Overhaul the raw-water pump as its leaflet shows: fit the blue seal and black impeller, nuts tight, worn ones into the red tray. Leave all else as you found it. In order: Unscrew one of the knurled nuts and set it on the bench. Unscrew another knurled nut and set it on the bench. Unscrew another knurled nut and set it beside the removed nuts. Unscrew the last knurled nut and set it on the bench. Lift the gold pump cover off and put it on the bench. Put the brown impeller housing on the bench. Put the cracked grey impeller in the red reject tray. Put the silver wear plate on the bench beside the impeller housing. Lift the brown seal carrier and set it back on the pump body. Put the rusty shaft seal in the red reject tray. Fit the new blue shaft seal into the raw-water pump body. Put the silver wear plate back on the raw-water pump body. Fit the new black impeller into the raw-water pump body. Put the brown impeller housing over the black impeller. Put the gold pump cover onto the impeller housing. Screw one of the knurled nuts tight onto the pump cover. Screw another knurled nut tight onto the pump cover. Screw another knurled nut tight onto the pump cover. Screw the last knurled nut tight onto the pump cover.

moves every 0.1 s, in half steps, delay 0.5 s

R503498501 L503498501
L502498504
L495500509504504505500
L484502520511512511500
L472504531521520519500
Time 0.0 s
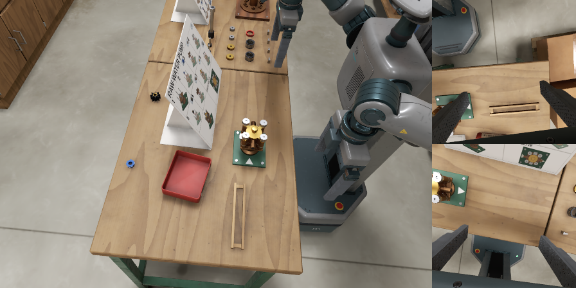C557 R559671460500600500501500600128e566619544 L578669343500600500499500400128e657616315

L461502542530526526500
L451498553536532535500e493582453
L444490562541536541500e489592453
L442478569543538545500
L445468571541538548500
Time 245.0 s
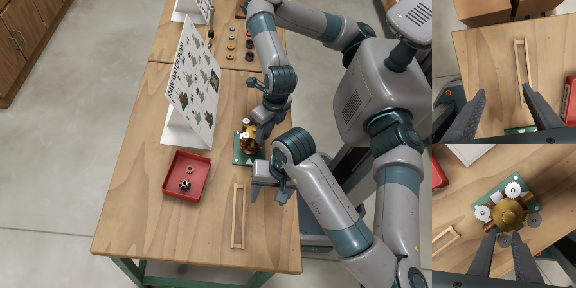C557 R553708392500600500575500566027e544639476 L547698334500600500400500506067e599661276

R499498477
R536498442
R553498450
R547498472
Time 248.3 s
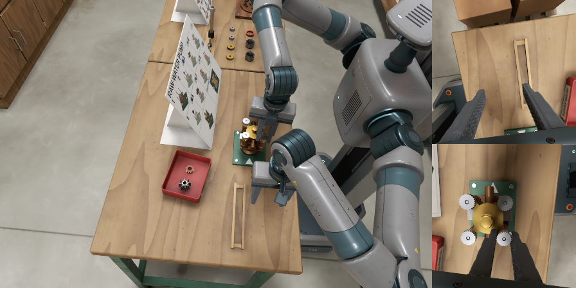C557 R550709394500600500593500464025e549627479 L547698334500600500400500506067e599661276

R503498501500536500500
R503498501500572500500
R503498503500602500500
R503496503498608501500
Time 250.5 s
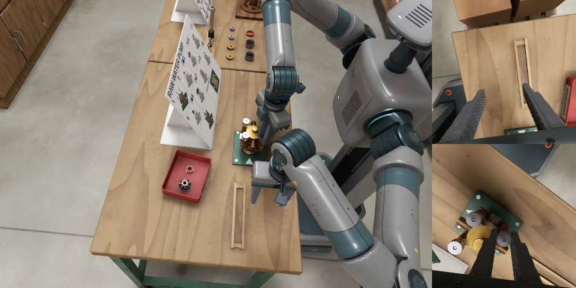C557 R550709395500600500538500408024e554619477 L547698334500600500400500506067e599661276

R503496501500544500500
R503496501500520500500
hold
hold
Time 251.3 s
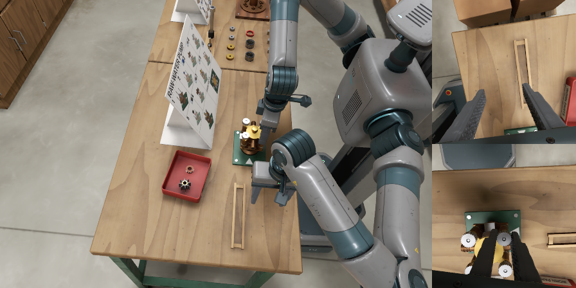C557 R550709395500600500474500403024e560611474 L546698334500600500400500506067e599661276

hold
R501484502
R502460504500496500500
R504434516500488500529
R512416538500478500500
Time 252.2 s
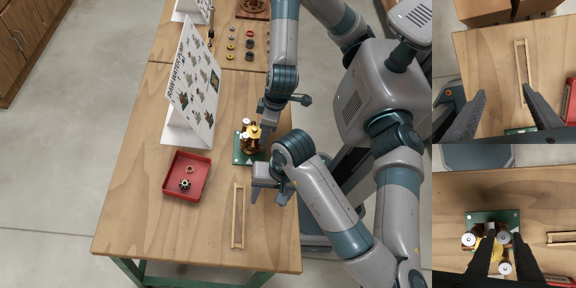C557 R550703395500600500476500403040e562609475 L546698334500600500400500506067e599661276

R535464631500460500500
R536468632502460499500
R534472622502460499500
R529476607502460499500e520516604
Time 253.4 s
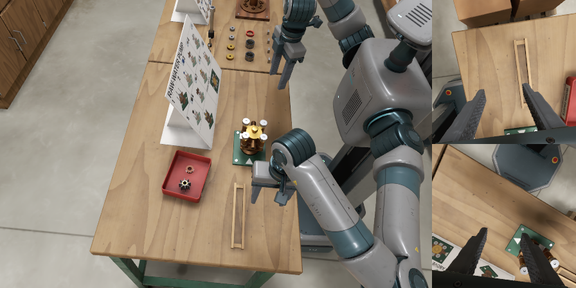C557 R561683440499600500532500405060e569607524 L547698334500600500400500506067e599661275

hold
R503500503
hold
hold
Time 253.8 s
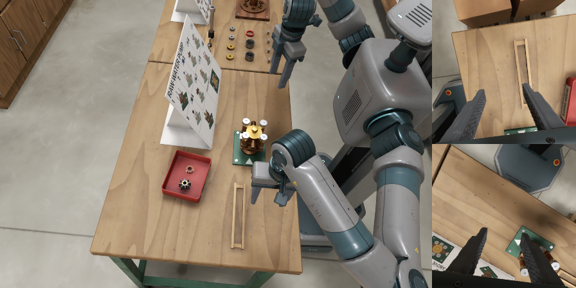C557 R561683440500600500533500405060e569607524 L547698334500600500400500506067e599661275

hold
hold
hold
hold
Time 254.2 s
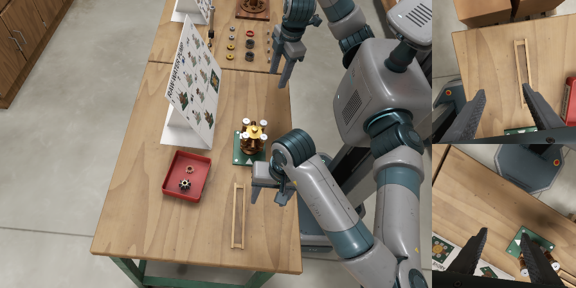C557 R561684440500600500533500405060e569607524 L546698334500600500400500506067e599661276

hold
hold
hold
hold
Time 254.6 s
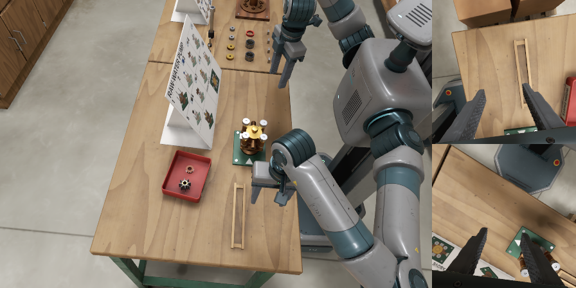C557 R561684440500600500533500405060e569607524 L547698334500600500400500506067e599661276

done
